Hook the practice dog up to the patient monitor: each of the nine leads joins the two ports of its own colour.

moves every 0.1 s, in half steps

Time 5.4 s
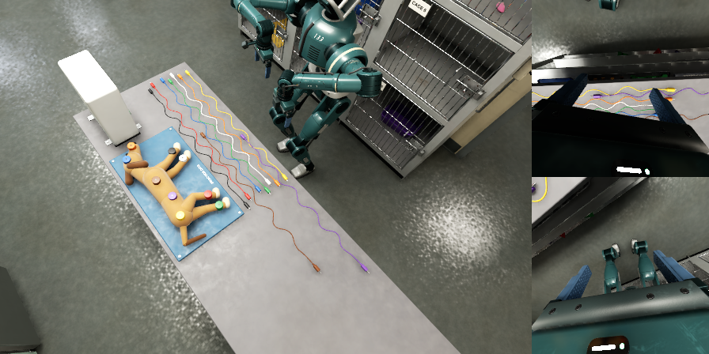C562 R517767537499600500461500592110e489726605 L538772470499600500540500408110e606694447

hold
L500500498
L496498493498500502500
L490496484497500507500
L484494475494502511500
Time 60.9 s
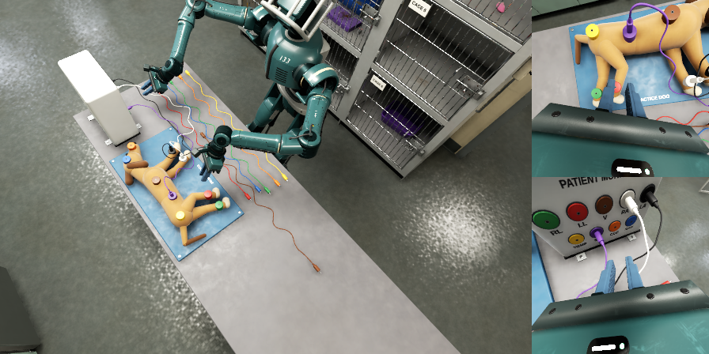C562 R379785510423564493470474592020e440722581 L461772391461587468471522593020e557726403

R545494578492540500500 L613506533495528456500
R547494578492540500500e506492540 L613504533495528456500
R547494578490540500500e508490537 L613502533497528456500
R547496578492540500500 L613502531495528456500
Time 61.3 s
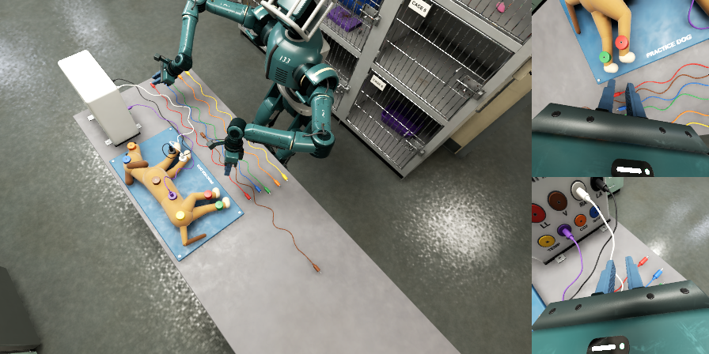C562 R389783527424564510497481598020e442720590 L484772398483594470499531595020e568723402

R547496578491540498500 L613504531495528456500
R550496579491540498500 L615504533494530454500
R549502577492540500500 L611514531495528456500
R549510575492540500500 L606528528495528456500
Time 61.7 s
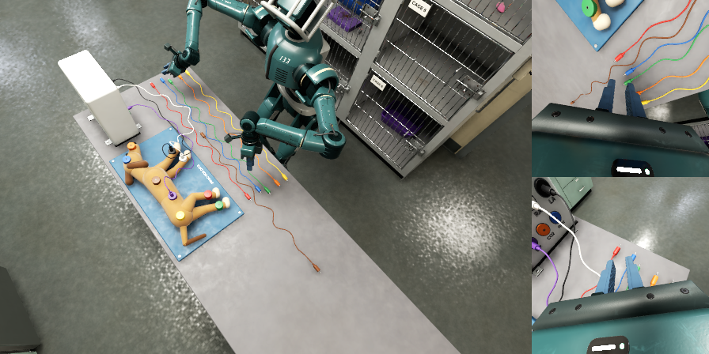C562 R399782543429565527525488596020e444721599 L508774405505594466528531591020e577724402

R548522573492540500500 L599546524495528456500e526512498
R546534570492540500500 L593558523495528456500e516514499
R543544566492540500500 L589566522495528456500e506516499
R542550565492538500500 L584568521495528456500
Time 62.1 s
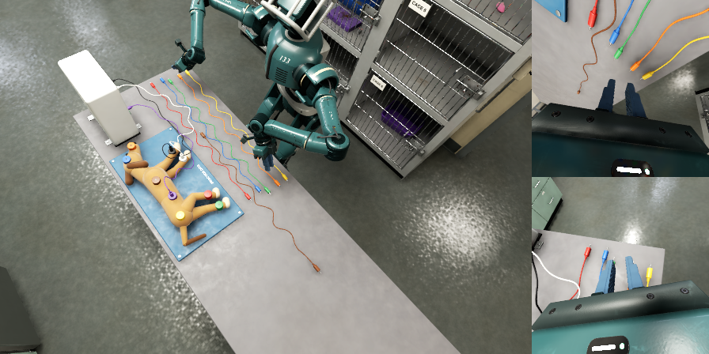C562 R408787556437567540549493587020e445725605 L525783409523588459551524582020e581727401

R541548559492538500500 L578564520495528458500
R538544553492538500500 L569554518495528458500
R529534541492534502500 L556542513496524462500
R520524526494528501500 L539528508496520470500
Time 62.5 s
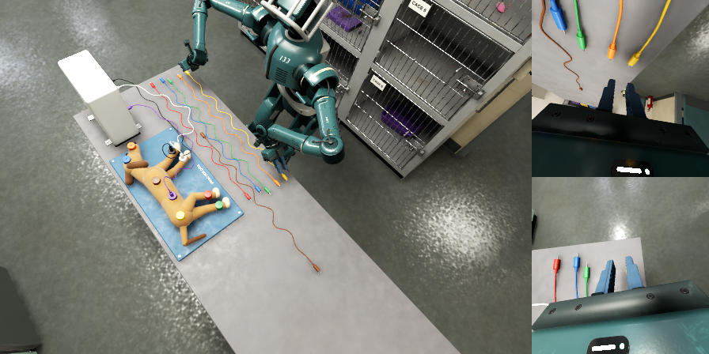C562 R416797568450570551570499571020e446730610 L541796413540576449572508569020e578731401

R511512514496518501500 L519514504498512482500
L508506500
L502502500500500498500
R500500500
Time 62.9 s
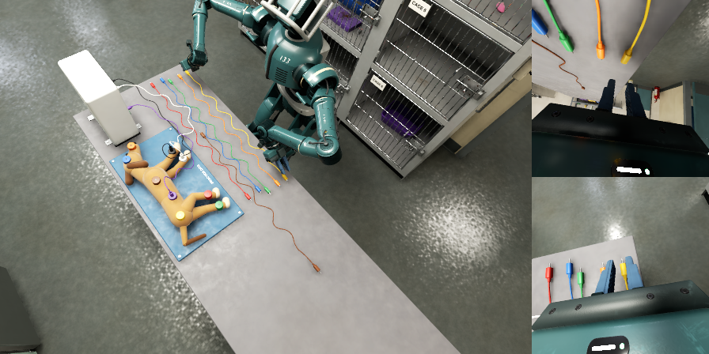C562 R418799571455571555578501563020e447731610 L545799414544571445577501563020e576733401

hold
hold
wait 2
R500498498
hold
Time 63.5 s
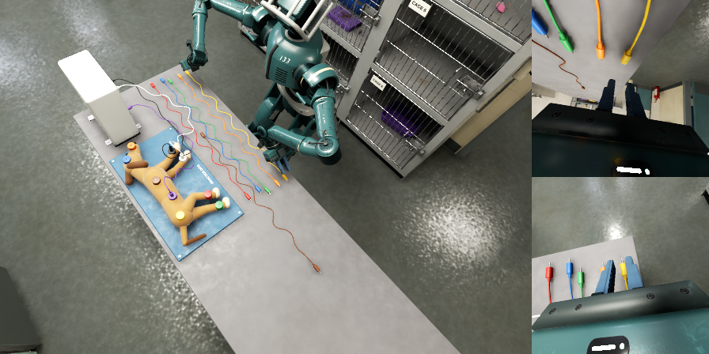C562 R418799571455571555578501563020e447731610 L545799414544571445577501563020e576733401

hold
hold
R498518502 L500518502500508500500
R498536502 L500536502500514500500
R498548502 L500548502502512500500
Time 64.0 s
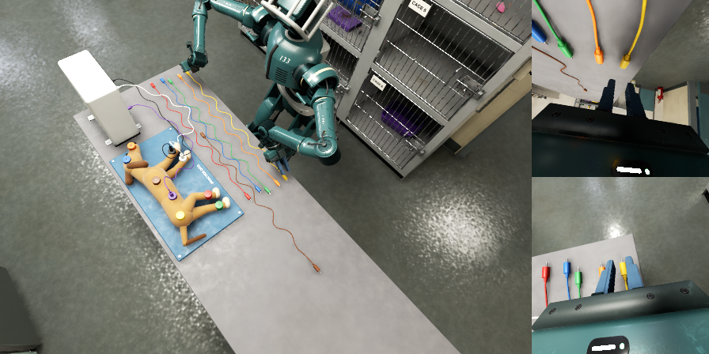C562 R418803571455571555578501563020e446732609 L545803414542571443580501559020e575734401

R498550500 L500548502502508500500
R498542500 L500542502
R498532500 L500532502
R500522502e498504490 L500522500
